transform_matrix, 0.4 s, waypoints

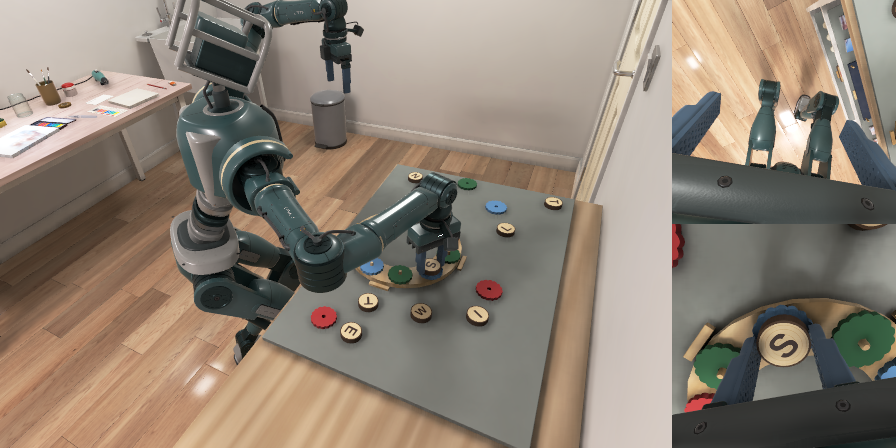R 356 -462 51, 0 1 -100, -100 -2 0, 45. L 397 127 294, 0 0 -100, 0 -100 0, 110. Base. Camera -98 -1064 760, 28 74 -62, 91 -40 -7
right matrix: 0.024 -1.000 0.000 0.356 -1.000 -0.024 0.006 -0.462 -0.006 0.000 -1.000 0.051; gripper: 0.045
left matrix: 1.000 0.001 0.001 0.397 0.001 -1.000 0.000 0.127 0.001 0.000 -1.000 0.294; gripper: 0.110
base: 0.000 0.000 0.000

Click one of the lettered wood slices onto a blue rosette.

right matrix: 0.019 -1.000 -0.001 0.356 -1.000 -0.019 0.008 -0.462 -0.008 0.001 -1.000 0.050; gripper: 0.060
